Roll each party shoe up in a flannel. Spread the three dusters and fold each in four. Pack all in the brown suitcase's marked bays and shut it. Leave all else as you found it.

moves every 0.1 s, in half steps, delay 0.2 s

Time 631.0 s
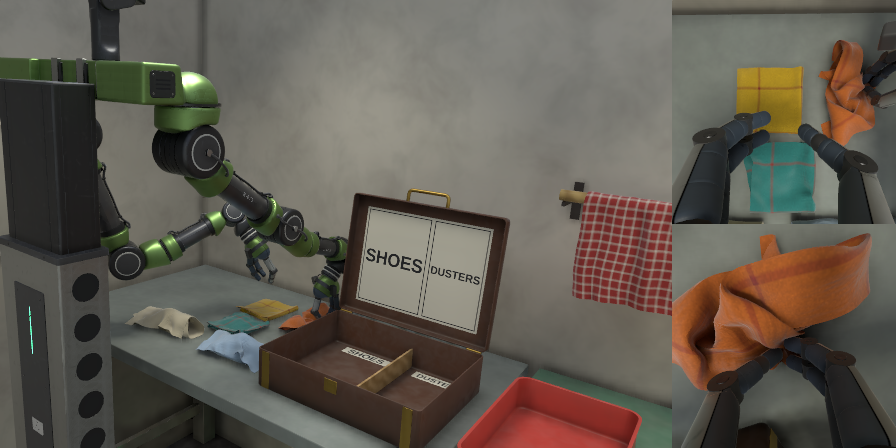C513 R501685688501600504581497559001t500490645i512508647m488508647e467594633 L451654698522592533576505435030t500524645i512477647m488477647e355629651

Ri500494499m500495500
R496504495t500504499i500496498m500498499
Rt500510496i500493496m500496497
Rt500515494i500490495m500493496
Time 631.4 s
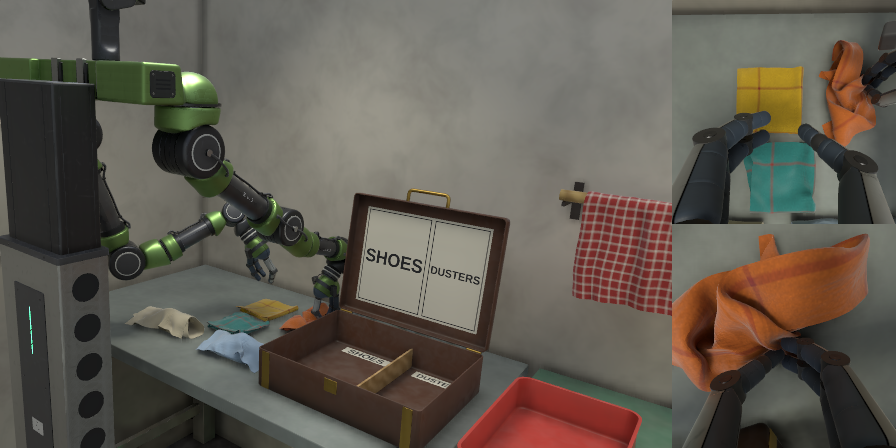C513 R501685688501600504581497559000t500491646i512505648m488503647e467594633 L451654698522592532576505435030t500524645i512477647m488477647e355629651

R495502494t500515493i500488494
Rm500492496
hold
R495502494
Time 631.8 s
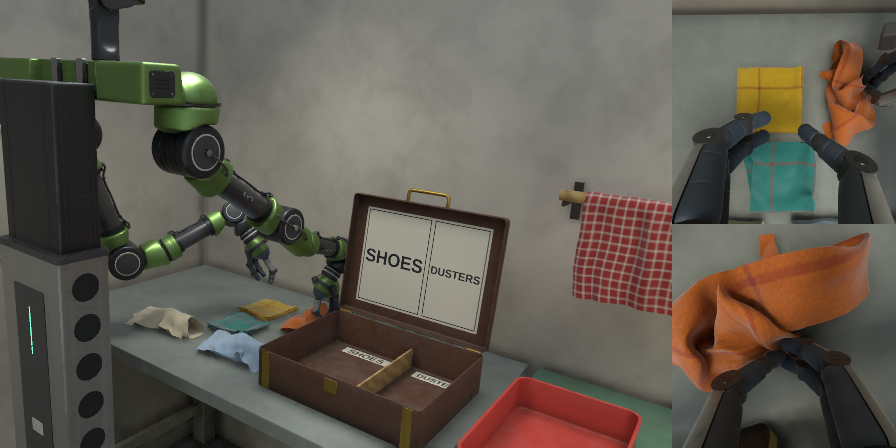C513 R501685688501600504581497559000t500494645i512505647m488502645e467594633 L451654698522592533576505435030t500524645i512477647m488477647e355629651

R493502492
hold
R492504494
R492504494t500512494
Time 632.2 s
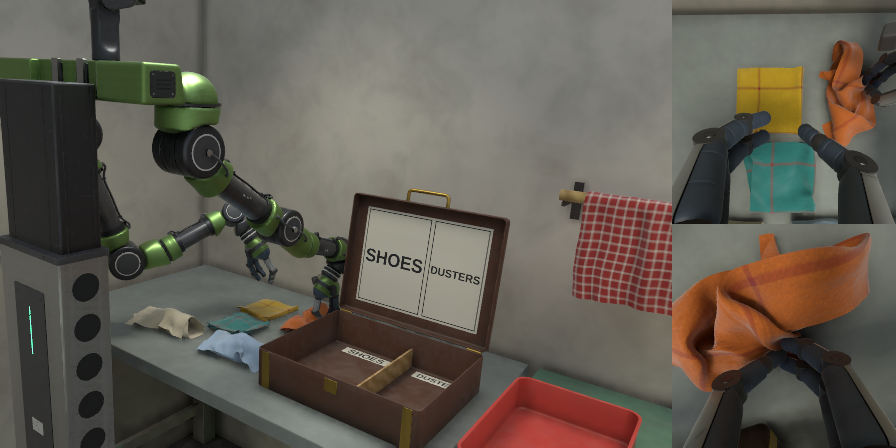C513 R501685688501600504581497559000t500494645i512505647m488501645e466595632 L451654698522592533576505435030t500524645i512477647m488477647e355629651

R492502494
Ri500488495
R493504492
R493504492
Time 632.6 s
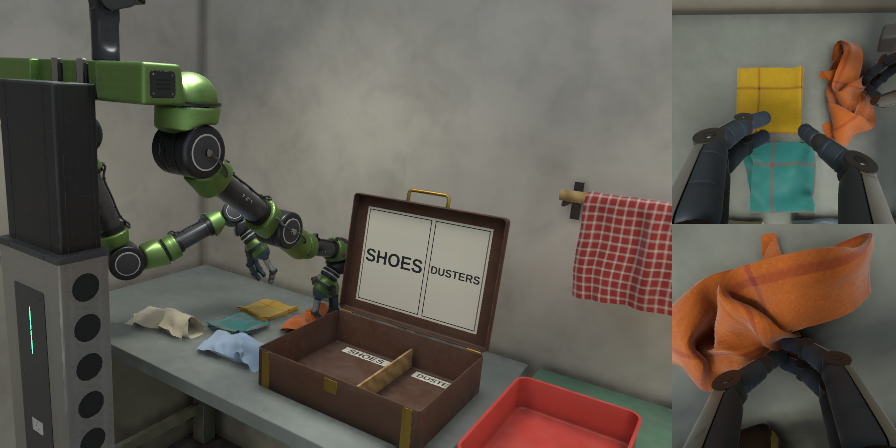C513 R501685688501600504581497559000t500494645i512505647m488501645e466596632 L451654698522592533576505435030t500524645i512477647m488477647e355629651

hold
R493502492
hold
R494504495
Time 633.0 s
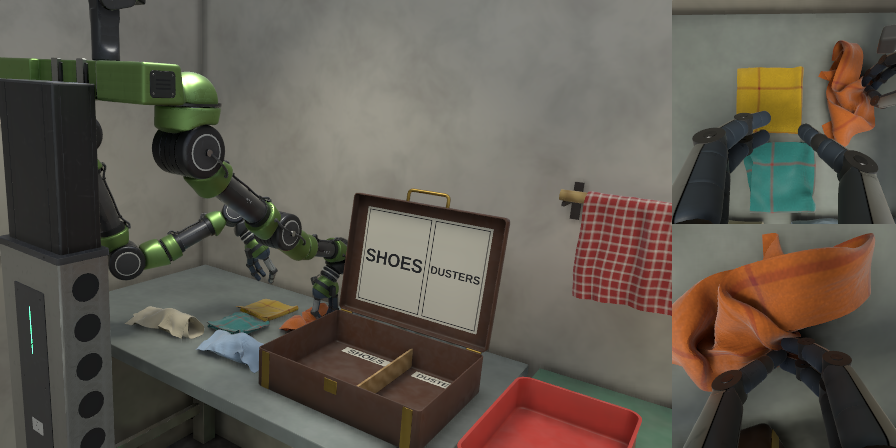C513 R500685688501600504581497559000t500494645i512505647m488501645e465597631 L451654698522592533576505435030t500524645i512477647m488477647e355629651

hold
hold
hold
R497498498504502495500
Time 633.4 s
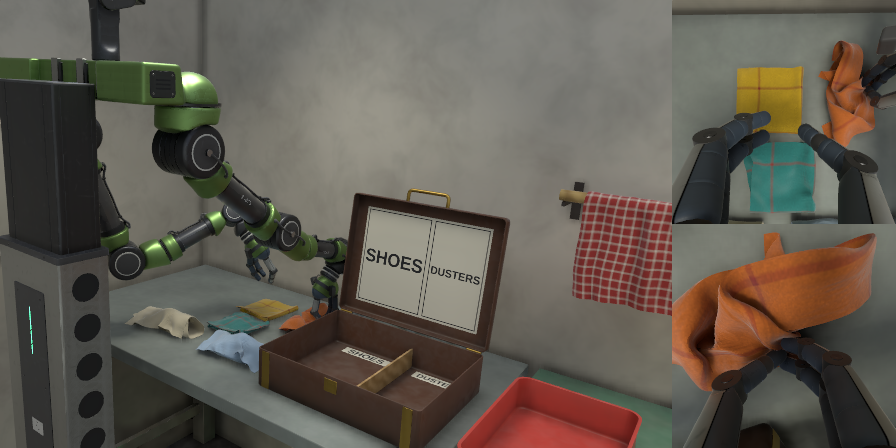C513 R500685687501600504581497559000t500494645i512505647m488501645e465597631 L451654698522592533576505435030t500524645i512477647m488477647e355629651

R494496495506506489500
R492490494511510483500
R490482490514512478500
R490476490516518477500
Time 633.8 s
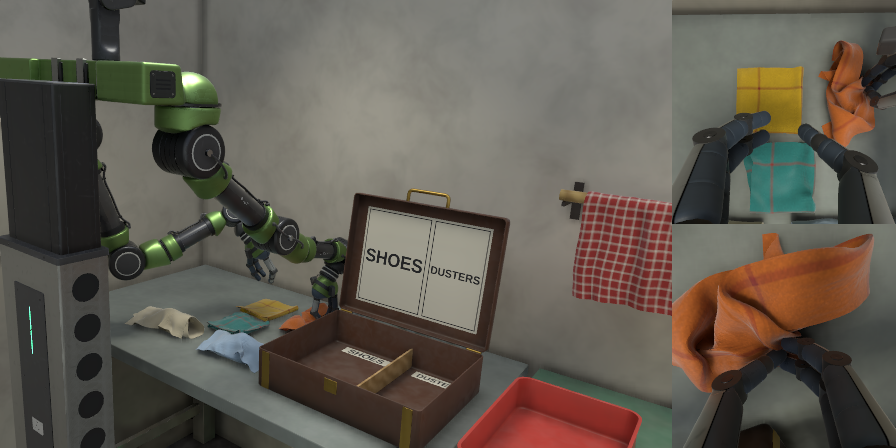C513 R500685688503600506581494558000t500494645i512505647m488501645e463601629 L451654698522592532576505435030t500524645i512477647m488477647e355629651

R489472489516522479500
R487470490515526481500
R486470489513528483500
R486468489513528483500
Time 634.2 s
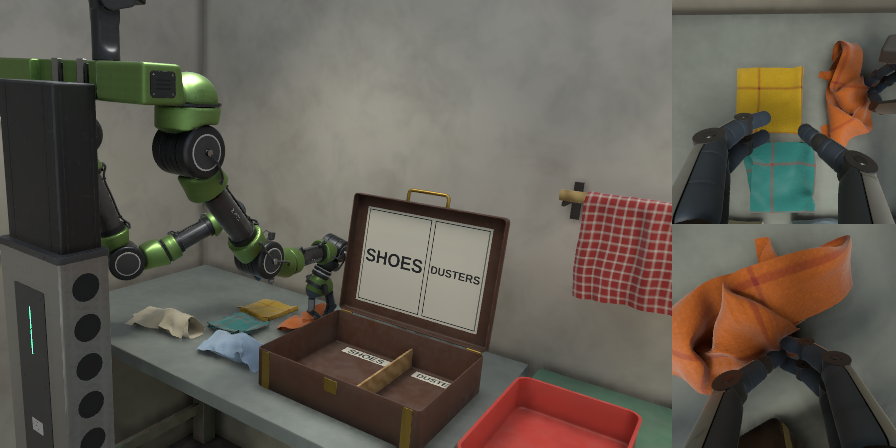C513 R499682686517598513585479549000t500494645i512506647m488501645e454614618 L451654698522592533576505435030t500524645i512477647m488477647e355629651

R486468489514528485500
R489474489513524487500
R492480491510518490500
R495488494505510494500
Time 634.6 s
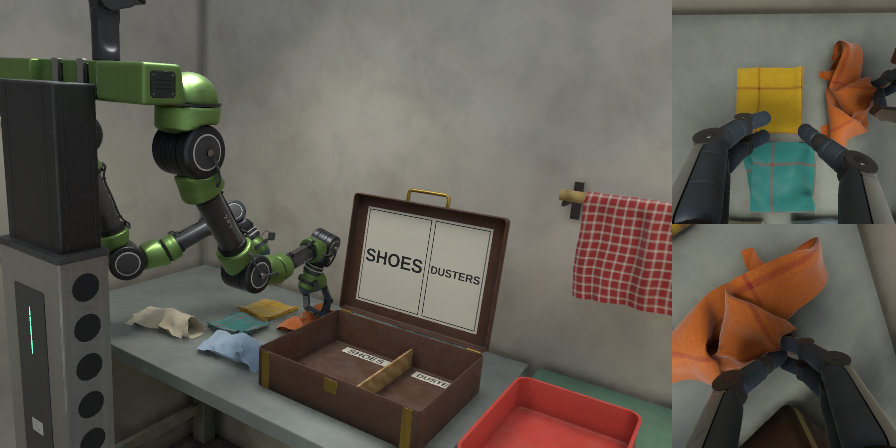C513 R497676685529594517589467532000t500495644i512505647m488501645e447621610 L451654698522592532576505435030t500524645i512477647m488477647e355629651

hold
hold
hold
hold
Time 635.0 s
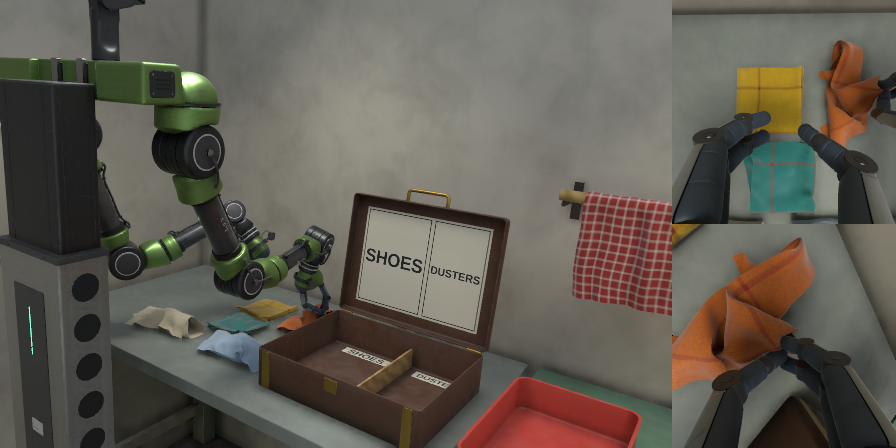C513 R497674684535592518589461523000t500495644i512505647m488501645e444624607 L451654698522592533576505435030t500524645i512477647m488477647e355629651

hold
hold
R499500502
hold
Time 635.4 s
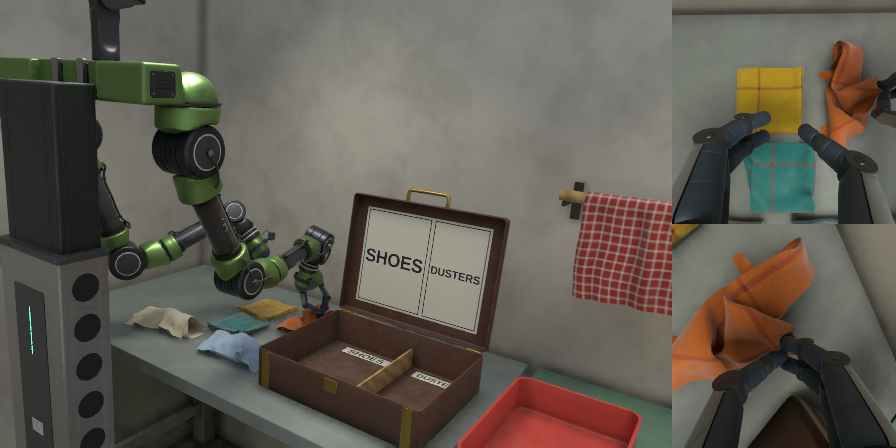C513 R497674684535592518589461523000t500495644i512505647m488501645e444624607 L451654698522592533576505435030t500524645i512477647m488477647e355629651

hold
R498498499
hold
hold
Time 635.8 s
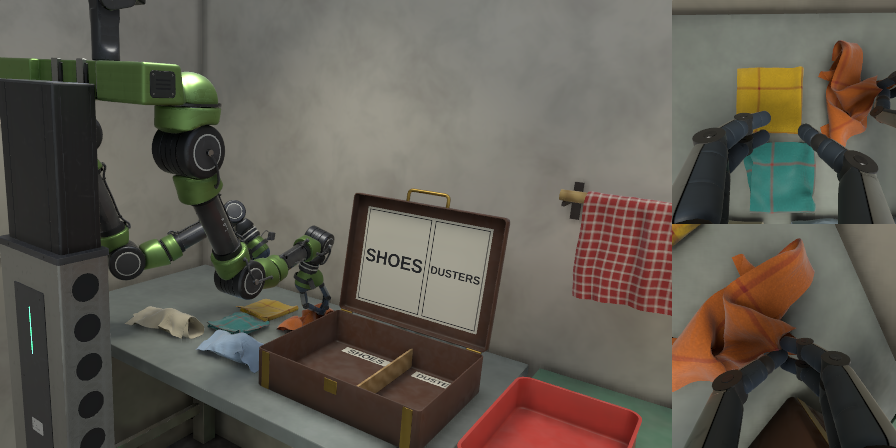C513 R497674684535592518589461523000t500495644i512505647m488501645e444624607 L451654698522592532576505435030t500524645i512477647m488477647e355629651

hold
hold
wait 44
R495490494503506500500
R490482490506512502500
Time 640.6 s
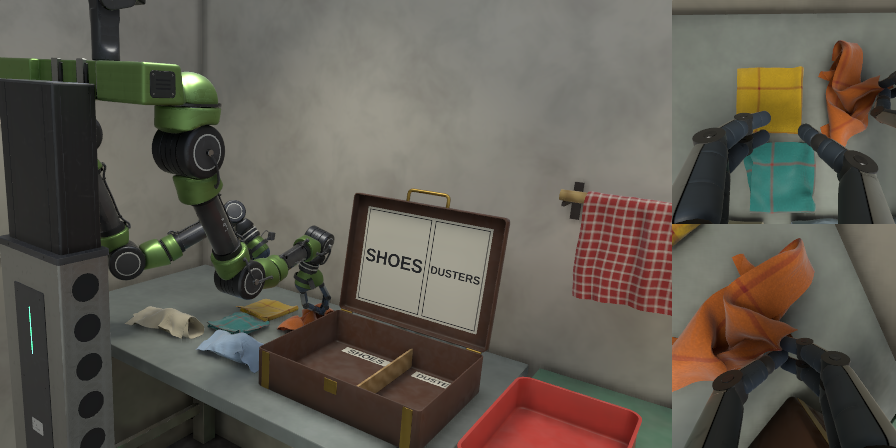C513 R497674684535592518589461523000t500496644i512504647m488502645e444624607 L451654698522592533576505435030t500524645i512477647m488477647e355629651

R485472483509518505500
R482464478511524506500
R478460473511528506500
R478456473512528507500
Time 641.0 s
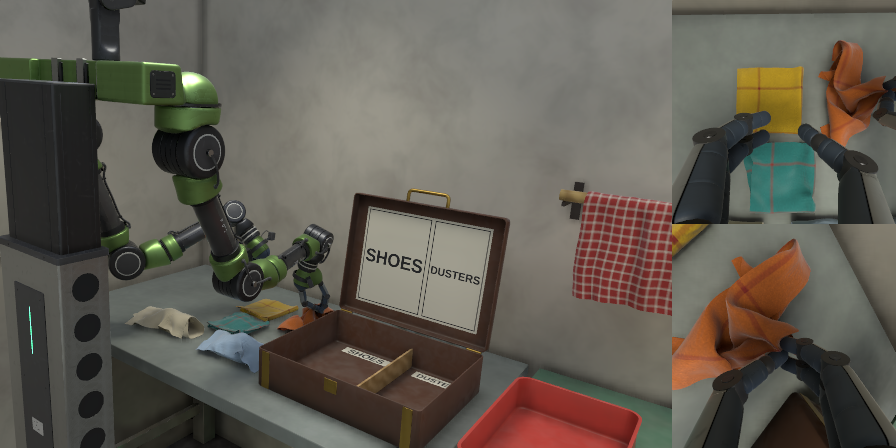C513 R496672683535592519591462517000t500496644i512504647m488502645e443625605 L451654698522592532576505435030t500524645i512477647m488477647e355629651

R476458472512528507500
R479458471512528507500
R479458468514526505500
R480460467515524507500
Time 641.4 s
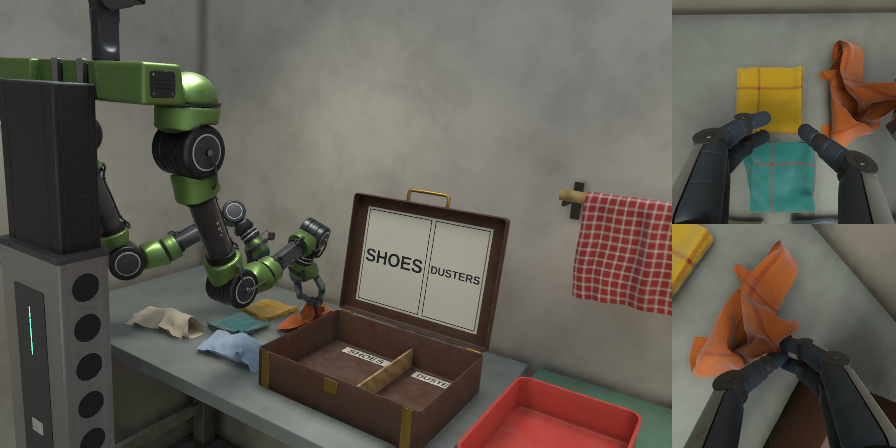C513 R492665678535592520594465499000t500496644i512504647m488502645e440627599 L451654698522592532576505435030t500524645i512477647m488477647e355629651

R481460465515520507500
R483462464514518508500
R483462464514518508500
R484464462515518507500
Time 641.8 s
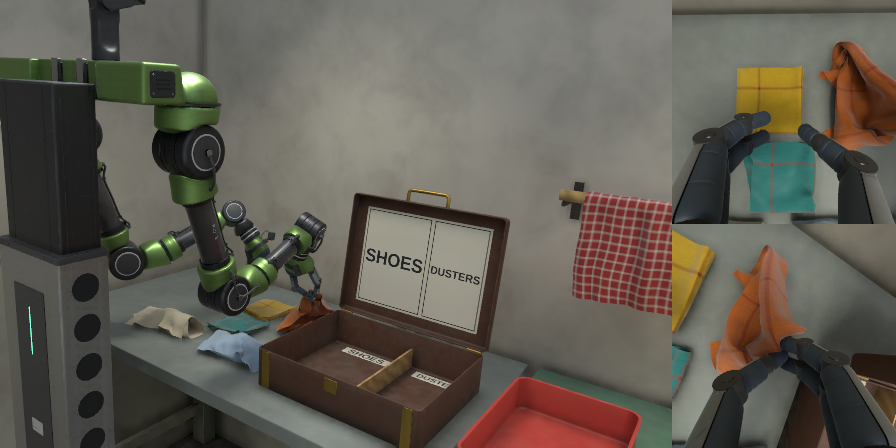C513 R489658673534591522594469482000t500496644i512504647m488502645e436630593 L451654698522592532576505435030t500524645i512477647m488477647e355629651

R482464461515516507500
R482464461517516508500
R482464461517516508500
R483466464515516507500
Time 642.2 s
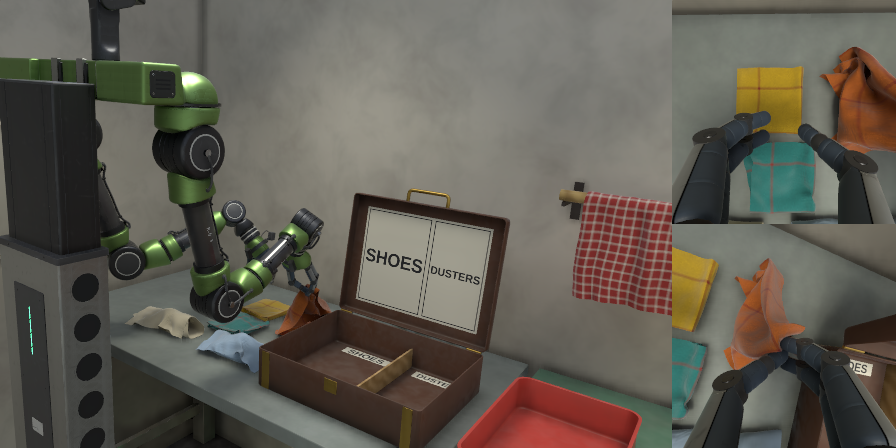C513 R486651667533591527592476470000t500496644i512504647m488502645e433632587 L451654698522592532576505435030t500524645i512477647m488477647e355629651

R486470469511514506500
R488474476509512505500
hold
hold
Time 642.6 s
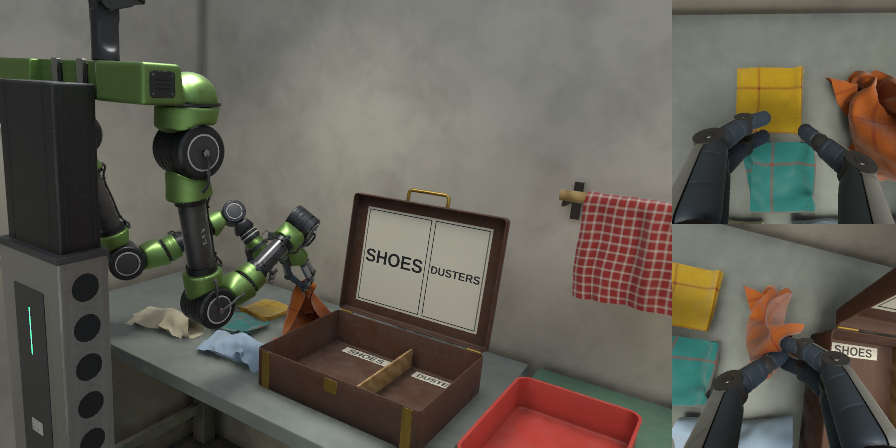C513 R484646661531589532590483460000t500496644i512504647m488502645e429633581 L451654698522592533576505435030t500524645i512477647m488477647e355629651

hold
hold
R497498498
hold
